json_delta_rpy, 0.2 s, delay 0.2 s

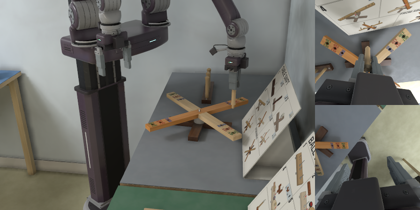R 291 -252 337, 0 0 -100, -10 -99 0, 94. L 505 158 201, 0 1 -100, 20 -98 -1, 20. Base. Camera 1244 -1006 739, -65 64 -41, 72 70 -4

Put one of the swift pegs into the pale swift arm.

{"right": {"position": {"x": 0.1, "y": -0.6, "z": -0.1}}, "left": {"position": {"x": 17.1, "y": -24.9, "z": -5.0}, "rotation": {"roll": 0.0, "pitch": 0.0, "yaw": -3.3}, "grip": 0.00}}
